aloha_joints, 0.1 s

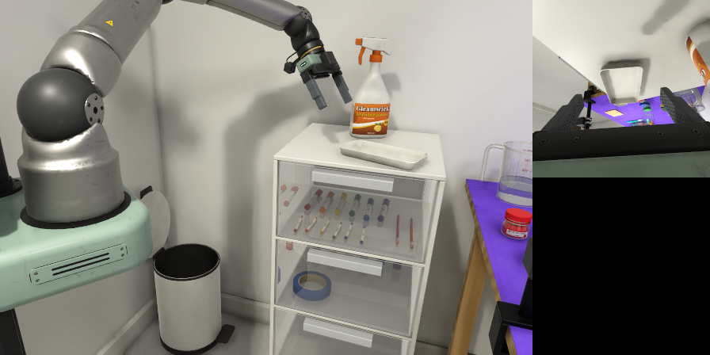R joints -45 53 -53 74 6 64 82, 667 53 1001, 13 -56 -82, 97 23 0, 110. Torso joints 503. Base. Camera -61 -666 1172, 55 76 -35, 81 -58 1
[-0.786, 0.927, -0.927, 1.287, 0.100, 1.114, 1.430, 1.00, 0.503, 0.000, 0.000, 0.000]

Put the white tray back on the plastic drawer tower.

done
